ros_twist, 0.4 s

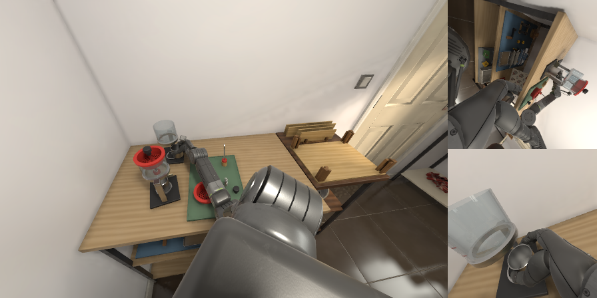R 564 -529 929, 85 22 -47, 25 -97 1, 53, tips 15 12 124, 23 79 125, 6 81 125, -10 43 56, -22 42 51. L 257 47 951, -4 -91 41, -30 41 86, 96, tips 15 12 123, 21 -106 124, 4 -106 125, -13 -107 122, -28 -104 102. Base. Head -63 41. Camera 29 -76 1481, 35 -68 -65, -89 -46 0

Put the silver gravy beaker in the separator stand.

right_twist: {linear: {x: 0.073, y: 0.020, z: 0.002}, angular: {x: 0.00, y: 0.00, z: 0.00}}
right_gripper: {position: 0.038}
right_thumb: {thumb_x: 0.000, thumb_y: 0.000, thumb_z: 0.000}
right_index: {index_x: 0.000, index_y: 0.000, index_z: 0.000}
right_middle: {middle_x: 0.000, middle_y: 0.000, middle_z: 0.000}
right_ring: {ring_x: 0.000, ring_y: 0.000, ring_z: 0.000}
right_little: {little_x: 0.000, little_y: 0.000, little_z: 0.000}
left_twist: {linear: {x: 0.000, y: 0.000, z: 0.000}, angular: {x: 0.00, y: 0.00, z: 0.00}}
left_gripper: {position: 0.096}
left_thumb: {thumb_x: 0.000, thumb_y: 0.000, thumb_z: 0.000}
left_index: {index_x: 0.000, index_y: 0.000, index_z: 0.000}
left_middle: {middle_x: 0.000, middle_y: 0.000, middle_z: 0.000}
left_ring: {ring_x: 0.000, ring_y: 0.000, ring_z: 0.000}
left_little: {little_x: 0.000, little_y: 0.000, little_z: 0.000}
cmd_vel: {linear: {x: 0.000, y: 0.000}, angular: {z: 0.000}}
head: {pan: 0.00, tilt: 0.00}
